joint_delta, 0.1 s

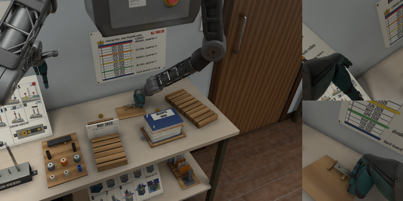R joints -6 18 -53 69 -42 -26 91, 292 -78 4, -1 18 -98, 100 6 0, 5, tips 18 32 106, 19 60 108, 6 43 67, -10 40 59. L joints -54 35 13 134 18 -45 22, 284 347 295, 0 0 -100, -100 0 0, 96, tips 15 12 123, 21 -106 124, 4 -106 125, -13 -107 122. Torso joints 681. Base. Camera -777 295 915, 73 -31 -61, -39 -92 0

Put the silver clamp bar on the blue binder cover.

R497511496523518488487495t500503499i501495498m500500498r500501499 B500500500
